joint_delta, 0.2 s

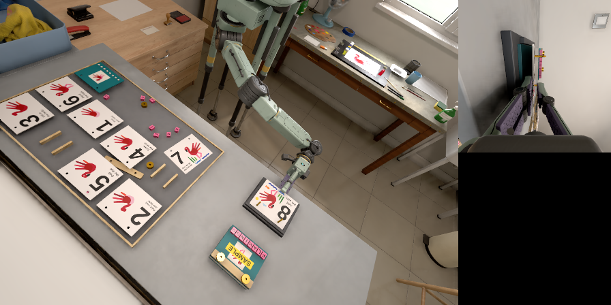R joints -46 93 -115 62 28 -102 22, 641 616 823, 99 -2 -14, 14 0 99, 8. Torso joints 552. Base. Camera 1180 486 1554, -58 -14 -80, -56 79 26

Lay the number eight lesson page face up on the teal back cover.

R500500500499500500500505
